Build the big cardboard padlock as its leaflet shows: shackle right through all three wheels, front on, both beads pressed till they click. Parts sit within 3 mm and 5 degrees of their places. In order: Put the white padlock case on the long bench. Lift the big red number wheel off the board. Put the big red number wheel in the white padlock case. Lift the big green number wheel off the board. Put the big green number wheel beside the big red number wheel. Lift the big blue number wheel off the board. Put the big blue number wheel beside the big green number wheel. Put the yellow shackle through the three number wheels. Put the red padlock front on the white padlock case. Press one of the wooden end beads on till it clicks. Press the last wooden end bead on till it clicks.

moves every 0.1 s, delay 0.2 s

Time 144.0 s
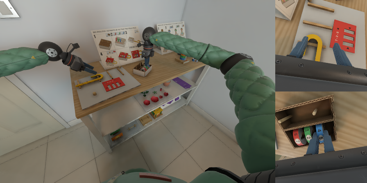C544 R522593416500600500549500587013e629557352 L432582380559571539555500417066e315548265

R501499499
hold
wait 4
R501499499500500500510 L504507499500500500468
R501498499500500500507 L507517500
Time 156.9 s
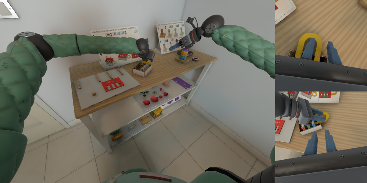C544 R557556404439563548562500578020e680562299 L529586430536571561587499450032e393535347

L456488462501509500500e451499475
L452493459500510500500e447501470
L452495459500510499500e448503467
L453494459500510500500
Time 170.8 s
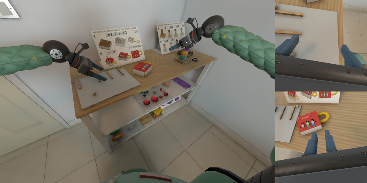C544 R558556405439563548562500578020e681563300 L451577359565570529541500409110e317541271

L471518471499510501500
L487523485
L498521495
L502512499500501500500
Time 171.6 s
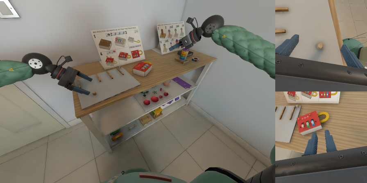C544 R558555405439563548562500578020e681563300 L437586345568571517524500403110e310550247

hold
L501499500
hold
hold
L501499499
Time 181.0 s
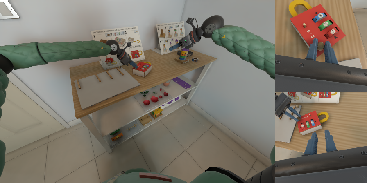C544 R557556405439563548562500578020e681563300 L502589408569570517524500403019e358541328

L500501499
L499497499
L499489499
L497480497
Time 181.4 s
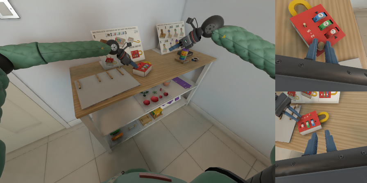C544 R557556405439563548562500578020e681563300 L502590408569570517524499403030e359541328

L494473497501499500500
L487471501501493500500
L480475505501485499500
L475484509502478499500e490471485
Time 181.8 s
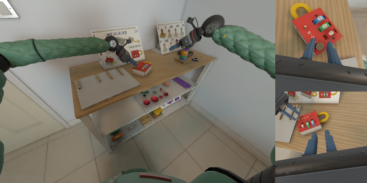C544 R557556404439563548562500578020e681562299 L501585407569571517524499403031e358538327

L471493512502472498500e492467484
L471497513502470498500e495471487
L470499513502471498500e494495493
L469498513503470499500e493510497
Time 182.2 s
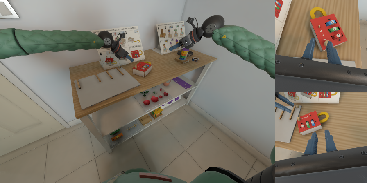C544 R557556404439563548562500578020e681562300 L491577411561569539553501415031e353525319

L466500514503468498500e496512500
L466498513503467498500
L466499512502467498500
L471507512502471498500e508508510
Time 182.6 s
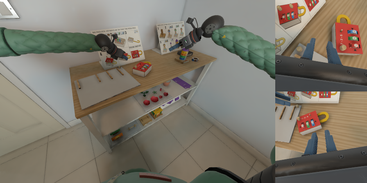C544 R557556405439563548562500578020e681563300 L478577417540566564584502445031e349525316

L476516512502476499500e510512513
L484521510501485500500e509516513
L492522506500493500500e508514511
L498514502
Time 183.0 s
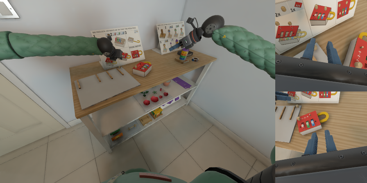C544 R558556405439563548562500578020e681562300 L466580423513563577599500484031e350528318

hold
hold
hold
hold
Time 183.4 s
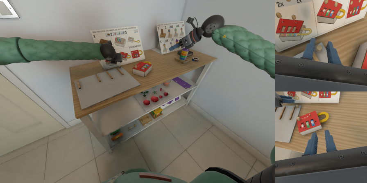C544 R558556404439563548562500578020e681562299 L464586425508563577599500490031e351531320

hold
hold
L500499499
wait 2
L500506502501500500503
L500514504
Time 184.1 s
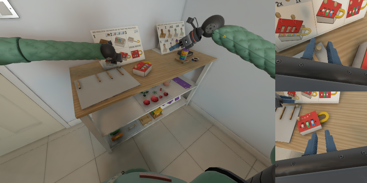C544 R558556405439563548562500578020e681562300 L464586425508563577599500490031e351531320

L500521504
L500522504e507513509
L500520502
L500513500
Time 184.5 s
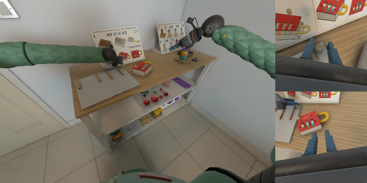C544 R557556405439563548562500578020e681562300 L465593426508562578599500490034e352534321

L499508498
hold
hold
hold
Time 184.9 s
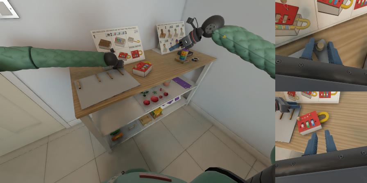C544 R558556404439563548562500578020e681562299 L465599427508562578599500490034e353538323

hold
L499499499500500500466
hold
hold
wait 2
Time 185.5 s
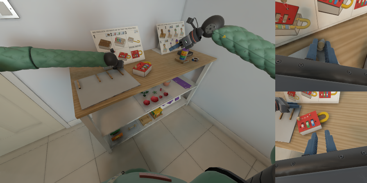C544 R558556405439563548562500578020e681562300 L465599427508562578599500490019e353538323

hold
L499497499
L499492499
L500484499
L500473499e504487501
L503463498e506481501
L517458495e514479507
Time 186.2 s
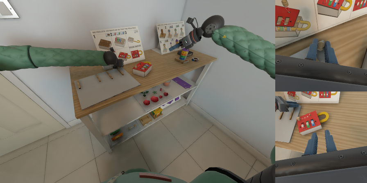C544 R558556405439563548562500578020e681562299 L465596427508562578599500490019e353537322

L533463491e525481516
L549473489e536485525
L558484487e543490530
L562489486e547493531
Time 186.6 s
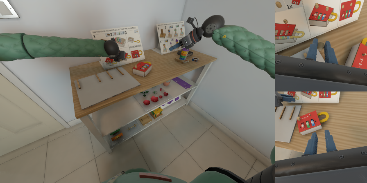C544 R558556405439563548562500578020e681562300 L472580425508562578599500490019e357527324

L560491485e549494529
L551502486e544502526
L538513490e534509521
L521519494e522513515
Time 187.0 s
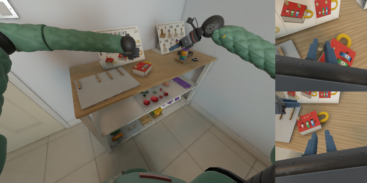C544 R557556405439563548562500578020e680562300 L498576420508562578599500490019e375522335

L506518498
L499510499
hold
hold
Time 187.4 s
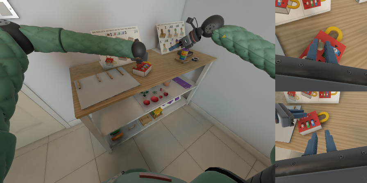C544 R557556404439563548562500578020e680562300 L508582417508562578599500490019e384525341

hold
hold
L499499501
L499499503
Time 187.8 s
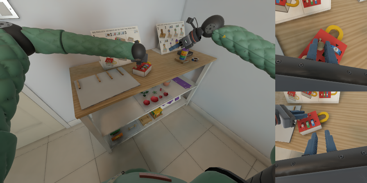C544 R557556404439563548562500578020e680562300 L508584417508562578599500490019e384526341

L499499504
L499499504
L500499505
L500499505
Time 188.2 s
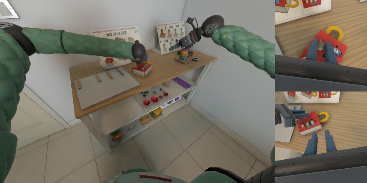C544 R557556404439563548562500578020e680562300 L508584419508562578599500490019e384526341

L500499504
L500499504
L500499505
L499500505
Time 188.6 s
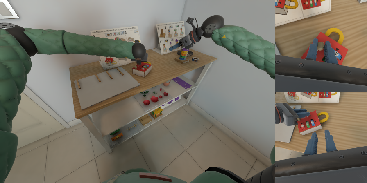C544 R557556404439563548562500578020e680562300 L508584421508562578599500490019e385527342

L499501503
L500502503
L500503502
L500504501e505503503
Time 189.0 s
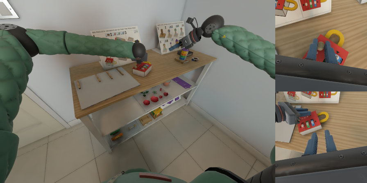C544 R557556404439563548562500578020e680562300 L508585423508562578599500490019e385528342

L499504499
L499503499
L499503499
hold
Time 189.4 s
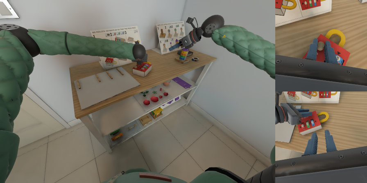C544 R557556404439563548562500578020e680562300 L509587424508562578599500490019e386528343

hold
hold
hold
L499501499
L499503499
